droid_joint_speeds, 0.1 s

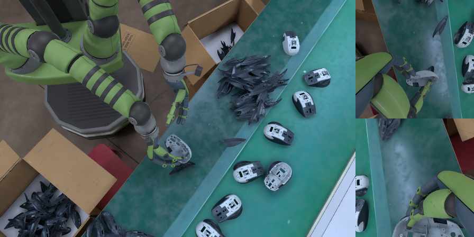R joints -64 79 -29 46 -1 41 146, 636 463 830, 37 79 -50, 39 -62 -69, 2, tips 14 33 146, 23 50 144, 6 50 144. L joints 25 -9 0 117 -2 38 123, 537 465 984, 86 -30 -41, 30 -34 89, 118, tips 15 27 141, 23 -110 144, 6 -110 144. Torso joints 283. Camera 799 441 1850, -30 4 -95, 13 99 0

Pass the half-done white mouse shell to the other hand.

[0.32, -0.13, 0.29, -0.02, 0.26, 0.21, -0.10, 1.00, 0.000, 0.000, 0.000, 0.000, 0.000, 0.000, 0.000, 0.000, 0.000, -0.03, 0.30, 0.06, -0.30, 0.21, 0.45, 0.39, 0.00, 0.000, 0.000, 0.000, 0.000, 0.000, 0.000, 0.000, 0.000, 0.000, 0.000]
